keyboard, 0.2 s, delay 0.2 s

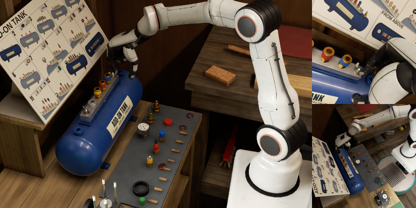R -117 1022 1461, 1 100 0, -84 0 55, 31, tips 21 31 176, 21 103 178, 9 62 105, -14 57 93, -31 55 84. Base. Camera 1263, 0 63 78, 100 -1 0

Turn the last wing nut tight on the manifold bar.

> d1 s1 x14 index 0 -2 -1
